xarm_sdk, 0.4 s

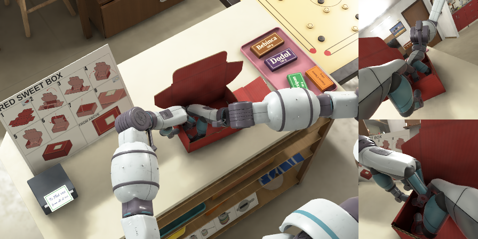R 702 145 8, 2 60 -80, 100 -2 0, 17, tips 24 32 133, 25 84 136, 9 54 93. L 704 156 48, 2 -27 -96, 0 96 -27, 0, tips 25 -44 133, 33 -68 136, 9 -57 78. Base. Camera -32 662 1627, 42 -29 -86, -55 -84 1
right.set_servo_cartesian([702.2, 145.4, 7.9, 179.6, -36.9, 88.8])
right.set_gripper_position(118)
right.move_thumb(24.0, 32.1, 133.4)
right.move_index(25.4, 84.3, 135.7)
right.move_middle(8.8, 54.0, 92.5)
left.set_servo_cartesian([704.0, 155.9, 47.7, -164.2, 0.9, -179.6])
left.set_gripper_position(0)
left.move_thumb(24.5, -43.8, 132.6)
left.move_index(32.9, -68.2, 135.6)
left.move_middle(8.8, -56.6, 78.4)
base.move(0.0, 0.0, 0.0)

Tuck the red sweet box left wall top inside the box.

right.set_servo_cartesian([702.1, 147.1, 6.9, 179.8, -36.9, 89.1])
right.set_gripper_position(127)
right.move_thumb(23.9, 32.2, 133.4)
right.move_index(25.3, 86.9, 137.0)
right.move_middle(8.8, 54.0, 92.6)
left.set_servo_cartesian([703.5, 154.2, 46.2, -164.0, 0.7, -179.8])
left.move_thumb(26.0, -57.2, 126.6)
left.move_index(30.2, -58.0, 127.9)
left.move_middle(8.8, -56.1, 78.6)
